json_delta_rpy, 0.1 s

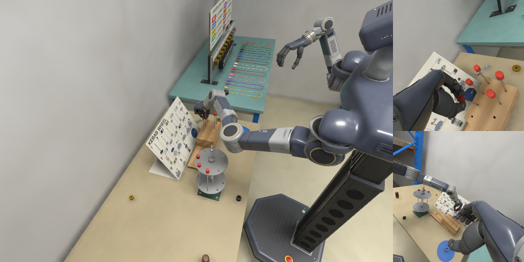R 332 -292 1232, 0 42 -91, 79 55 26, 50, tips 15 14 124, 21 80 125, 4 79 126, -12 80 122, -28 82 109. L 671 -34 938, 0 0 -100, -96 26 0, 10, tips 15 -31 124, 24 -54 126, 7 -57 125, -10 -40 66, -21 -40 59. Base. Camera 165 760 1753, 41 -58 -71, -84 -55 -4

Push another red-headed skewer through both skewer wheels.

{"left": {"grip": 0.00, "thumb": {"thumb_x": 0.0, "thumb_y": -2.3, "thumb_z": -0.7}, "index": {"index_x": -0.6, "index_y": 1.1, "index_z": -0.6}, "middle": {"middle_x": 0.0, "middle_y": 1.4, "middle_z": -0.6}}}
